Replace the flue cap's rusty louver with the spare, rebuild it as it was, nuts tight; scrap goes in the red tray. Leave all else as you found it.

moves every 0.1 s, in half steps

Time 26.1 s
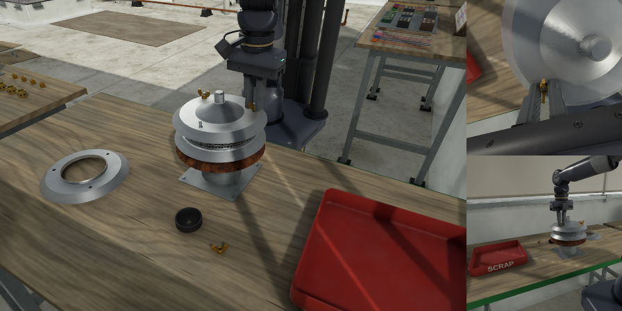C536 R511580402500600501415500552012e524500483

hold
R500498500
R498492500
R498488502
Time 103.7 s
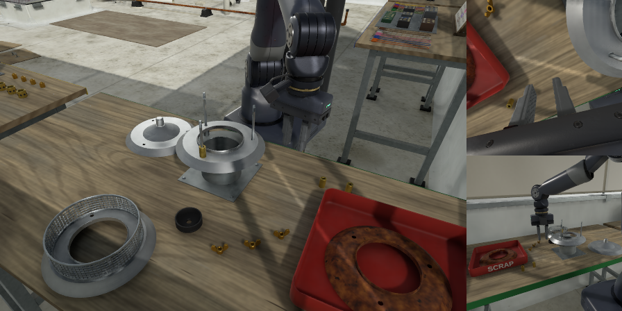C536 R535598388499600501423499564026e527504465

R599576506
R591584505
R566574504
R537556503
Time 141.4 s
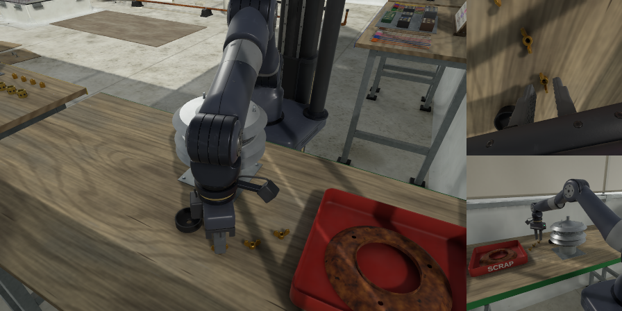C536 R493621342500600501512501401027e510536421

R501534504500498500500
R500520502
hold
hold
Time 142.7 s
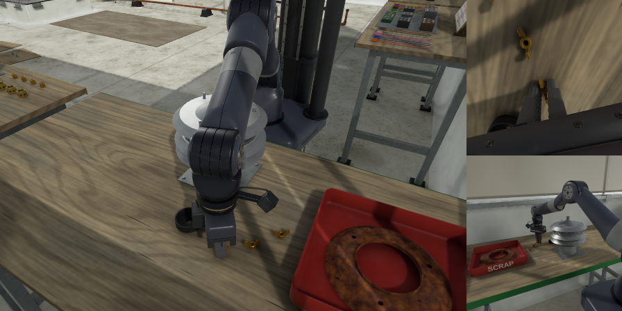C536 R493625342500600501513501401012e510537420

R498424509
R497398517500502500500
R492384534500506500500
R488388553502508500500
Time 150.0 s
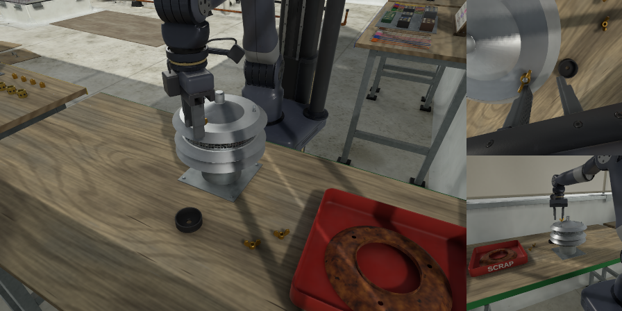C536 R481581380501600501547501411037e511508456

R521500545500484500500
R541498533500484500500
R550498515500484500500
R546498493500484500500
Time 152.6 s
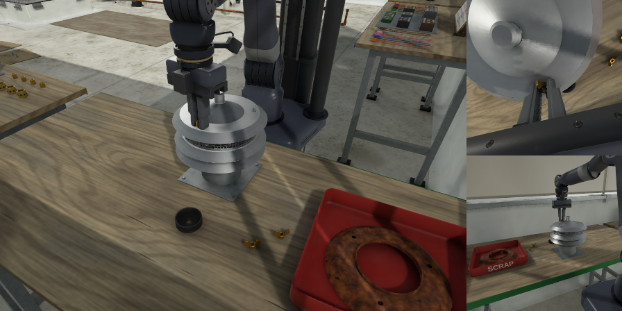C536 R483582385501600501578500438011e513505462

R500498502500546500500
R500498502500592500500
R500498502500610500500
R500498500500610500500
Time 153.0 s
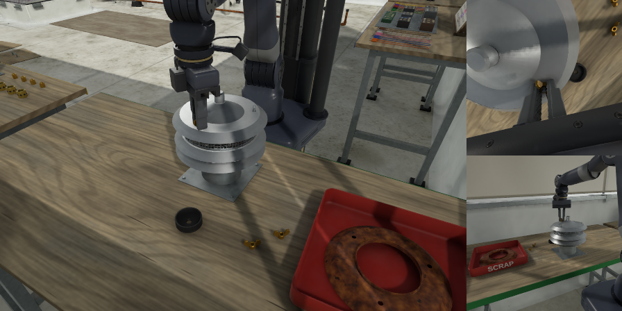C536 R483582385501600501535501406011e513505462

R500498500500610500500
R500498500500612500500
R500498500500610500500
R500498500500612500500
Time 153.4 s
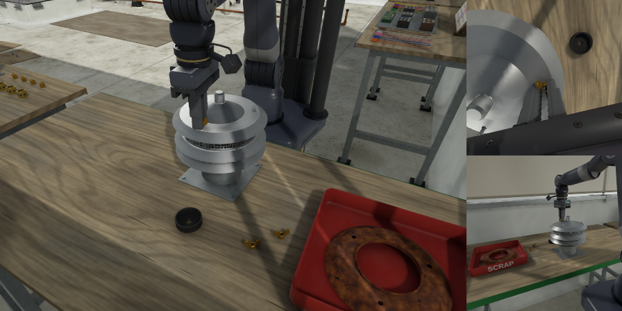C536 R483582385501600501455501411011e513505462

R500498500500610502500
R500498500500612502500
R500498498500614500500
R500498498498614500500
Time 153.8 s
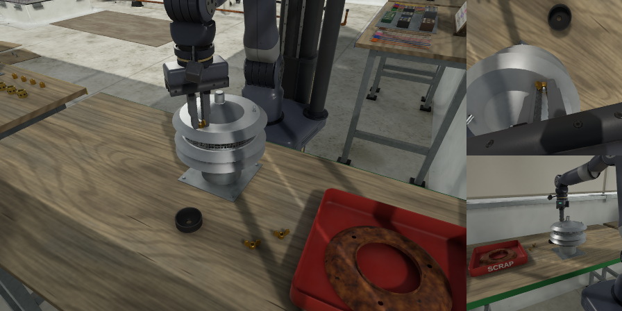C536 R483582386501600502404501472011e513505462

R500498498498612502500
R500498498500614502500
R500498498500616500500
R500498498500612500500
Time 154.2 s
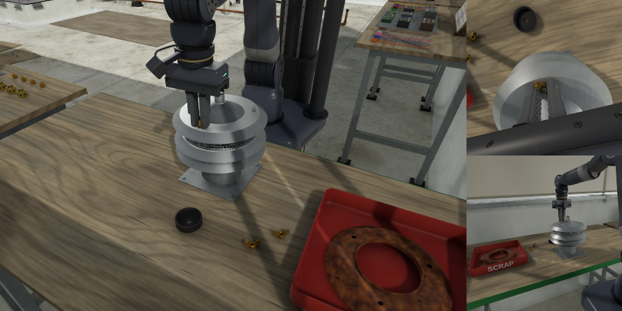C536 R483582385501600501413500550012e513505462

R500498498500590502500
R500498500500564502500
R500498498498538500500
hold
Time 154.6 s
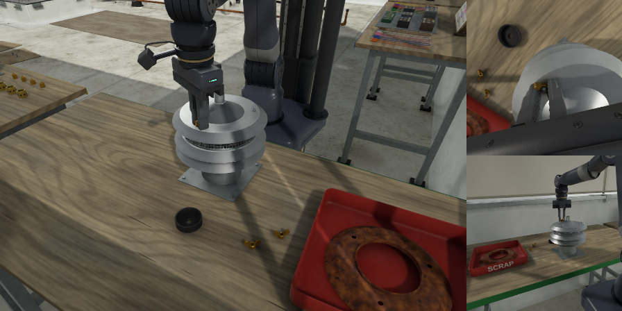C536 R483582385500600502444499583014e513505462

R500498500498510500500
hold
hold
R500498500498506500520
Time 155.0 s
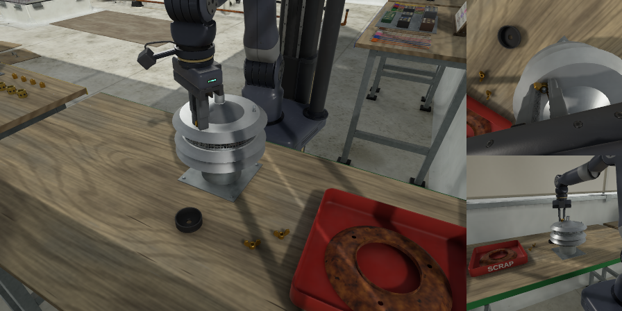C536 R483582385500600501445499584014e513505462

hold
R498498500
hold
R498496502500502500500
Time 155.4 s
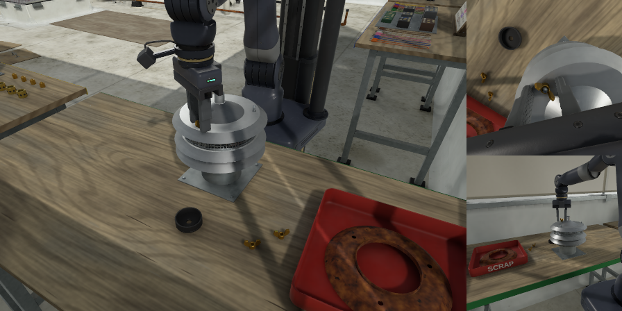C536 R483582385500600501447499585034e513505462

R500482502
R500466500
R507454493500502500500
R515454481500506500493
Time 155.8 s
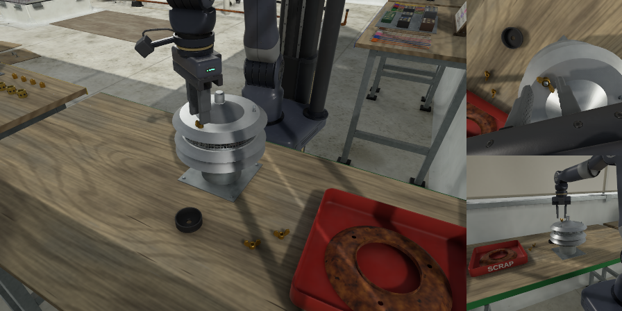C536 R483575384500600501448499585034e514505463

R530480456500514500500
R546514430500522500500
R557544412500528500500
R557560412500528500500
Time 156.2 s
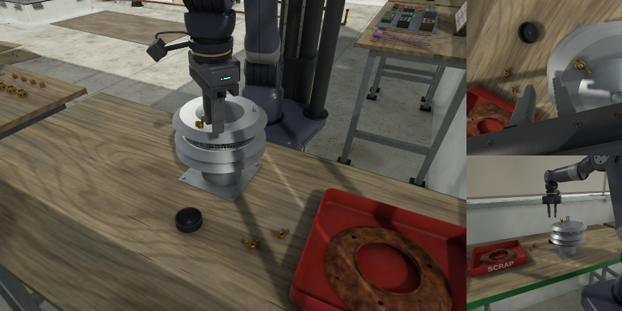C536 R492577370500600501461499592027e514510452

R555570416500526500500
R552578419498526500500
R546586428498524498500
R541598437498520498500
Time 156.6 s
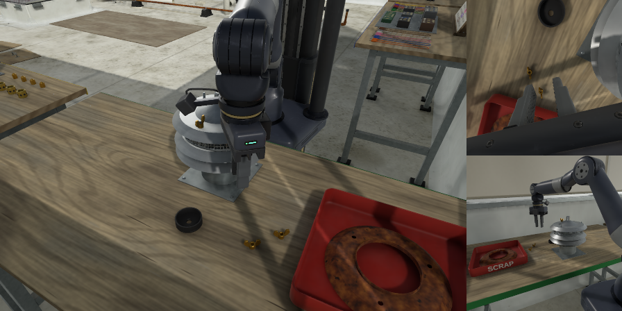C536 R504594353500600502480498598027e516520435

R530602454498514500500
R519600470498510500500
R509576484
R503548495
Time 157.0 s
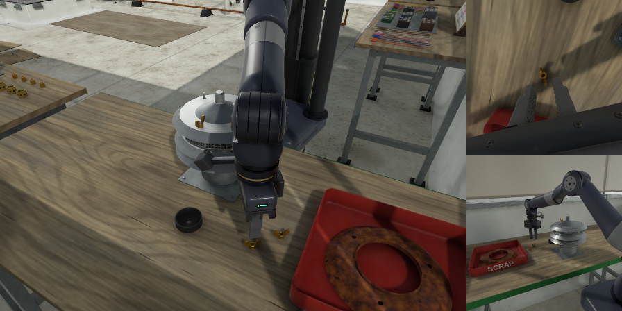C536 R509614345500600501488499599027e518530425

R500522502
hold
hold
R498498502
hold
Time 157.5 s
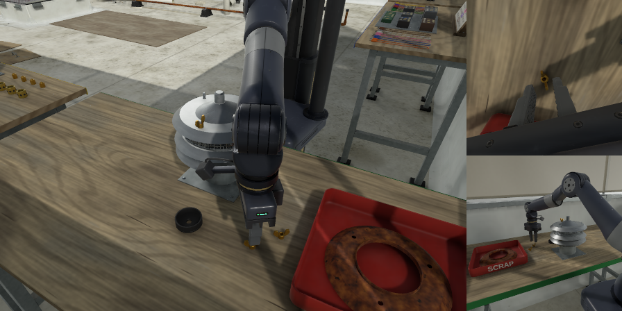C536 R509617345500600501487499599027e518530424

R498508502
R500524502
R500538502500502500500
R500538502
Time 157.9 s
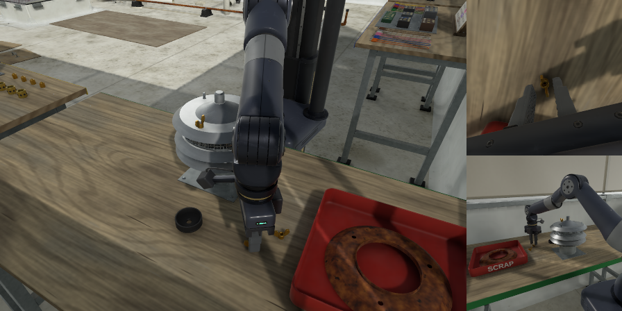C536 R509624345500600501488499599027e518532423

R498528502
R499512504
hold
hold
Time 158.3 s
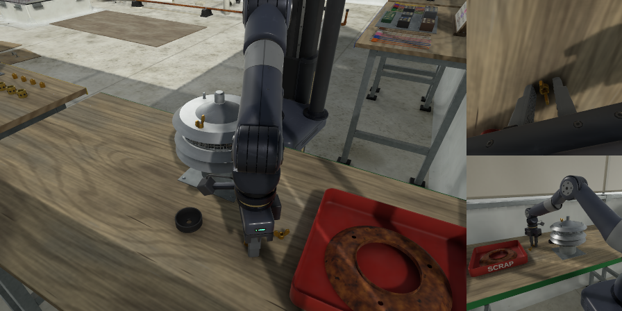C536 R509626345500600501488499599027e517533422

R500496502500500500473
hold
hold
hold
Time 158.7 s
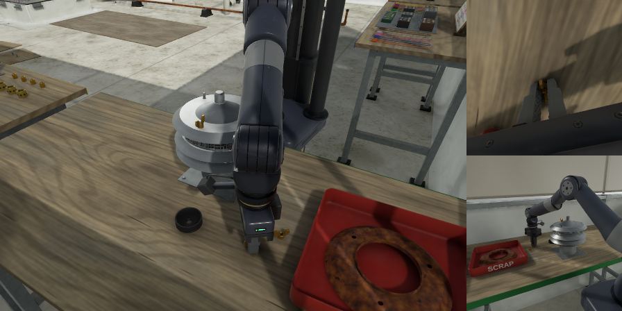C536 R509626345500600501488499599012e517533422

hold
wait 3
R498482502
R499462504500498500500
R500430510500492500500
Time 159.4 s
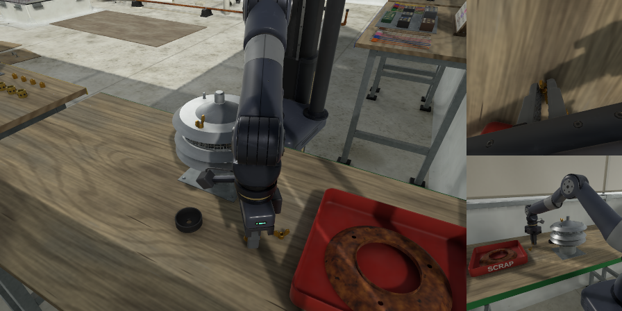C536 R509621345500600501487499599012e518532423

R501406518500486500500
R502392532500470500500
R501390551500454500500
R500398567500440500500
